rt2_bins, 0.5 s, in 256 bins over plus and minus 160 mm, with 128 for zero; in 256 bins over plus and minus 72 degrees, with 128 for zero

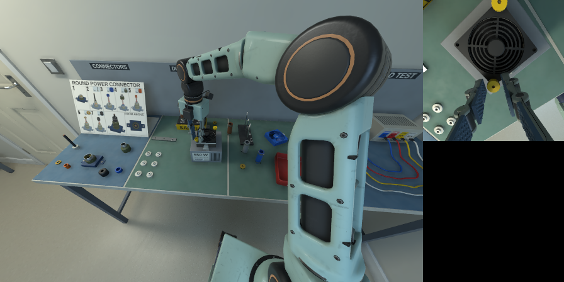R 383 398 151, 0 1 -100, -8 -100 -1, 28. Camera -6 166 589, 64 27 -72, 38 -92 0

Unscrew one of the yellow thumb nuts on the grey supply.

0 128 128 128 128 129 25 203
